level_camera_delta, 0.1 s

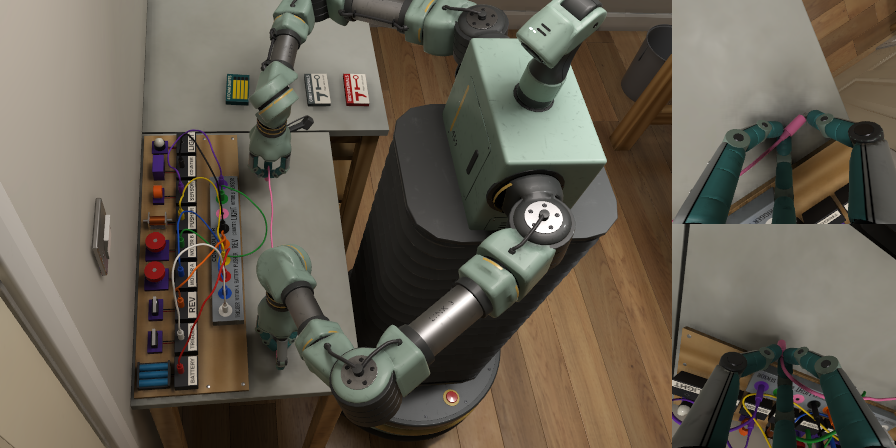R 1 1222 877, -1 100 0, 5 0 -100, 1, tips 0 -12 147, 4 5 146, -5 5 146. L 45 1276 490, 2 97 -23, 9 -24 -97, 22, tips 0 38 147, 8 -5 146, -9 -5 147. Base. Camera 1297, 10 85 52, 99 -12 0

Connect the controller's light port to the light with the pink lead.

R500500500500500500499t500511495i489492493m511493493 L500497501478500497499t500499500i500499500m500500500 B500500500
